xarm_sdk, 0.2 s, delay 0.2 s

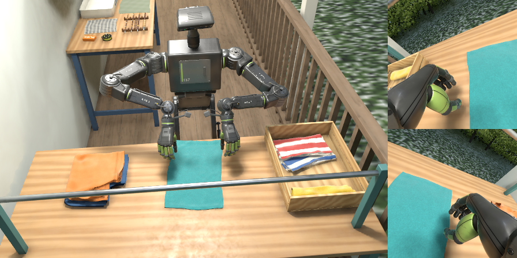R 503 -133 920, 11 17 -98, 95 -32 5, 34, tips 15 22 124, 21 71 125, 4 71 125, -12 72 122, -28 73 109. L 501 113 916, 9 -16 -98, -95 -31 -4, 33, tips 15 -23 124, 21 -71 125, 4 -71 126, -13 -72 122, -28 -74 109. Base. Camera 1691 -70 2119, -75 2 -66, 6 100 -3
right.set_servo_cartesian([502.9, -132.6, 919.5, 177.1, -11.3, 72.1])
right.set_gripper_position(301)
right.move_thumb(14.8, 22.4, 124.3)
right.move_index(21.2, 71.5, 125.2)
right.move_middle(3.8, 71.3, 125.5)
right.move_ring(-12.3, 71.6, 121.8)
right.move_little(-27.8, 73.3, 109.4)
left.set_servo_cartesian([500.6, 113.2, 916.0, -177.8, -10.6, -72.1])
left.set_gripper_position(296)
left.move_thumb(14.9, -22.6, 124.2)
left.move_index(21.3, -71.2, 125.3)
left.move_middle(4.3, -71.0, 125.7)
left.move_ring(-12.5, -71.6, 121.8)
left.move_little(-27.9, -73.9, 109.1)
base.move(0.0, 0.0, 0.0)

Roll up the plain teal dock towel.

right.set_servo_cartesian([545.4, -114.2, 904.2, 178.9, -8.9, 84.4])
right.set_gripper_position(303)
right.move_thumb(15.0, 22.3, 124.3)
right.move_middle(3.8, 71.7, 125.4)
right.move_ring(-12.3, 71.7, 121.8)
right.move_little(-27.8, 73.4, 109.4)
left.set_servo_cartesian([544.1, 97.5, 901.6, -179.7, -8.9, -84.7])
left.set_gripper_position(293)
left.move_thumb(15.0, -22.8, 124.2)
left.move_index(21.2, -70.7, 125.2)
left.move_middle(4.3, -71.0, 125.6)
left.move_ring(-12.5, -71.7, 121.7)
left.move_little(-27.8, -74.0, 109.1)
